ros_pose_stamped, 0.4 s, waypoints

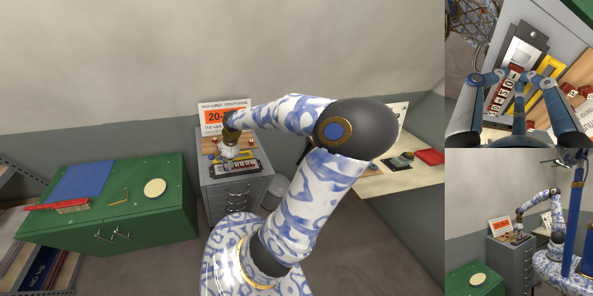R 423 44 45, 4 6 -100, 100 -4 4, 14, tips 0 -27 148, 8 5 148, -7 6 147. Base. Head -10 48. Camera 18 138 605, 66 -12 -74, -18 -98 0
pose: {position: {x: 0.4233, y: 0.0438, z: 0.0454}, orientation: {x: -0.719, y: -0.694, z: -0.038, w: 0.007}}
gripper: {position: 0.0143}
thumb: {thumb_x: 0.0000, thumb_y: -0.0265, thumb_z: 0.1483}
index: {index_x: 0.0081, index_y: 0.0054, index_z: 0.1476}
middle: {middle_x: -0.0072, middle_y: 0.0058, middle_z: 0.1472}
base: {forward: 0.0000, left: 0.0000, turn_left: 0.000}
head: {pan: -0.180, tilt: 0.830}

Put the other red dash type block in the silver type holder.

pose: {position: {x: 0.4250, y: 0.0457, z: 0.0370}, orientation: {x: -0.720, y: -0.694, z: -0.001, w: 0.001}}
gripper: {position: 0.0000}
thumb: {thumb_x: 0.0000, thumb_y: -0.0146, thumb_z: 0.1443}
index: {index_x: 0.0057, index_y: -0.0009, index_z: 0.1452}
middle: {middle_x: -0.0034, middle_y: -0.0026, middle_z: 0.1436}
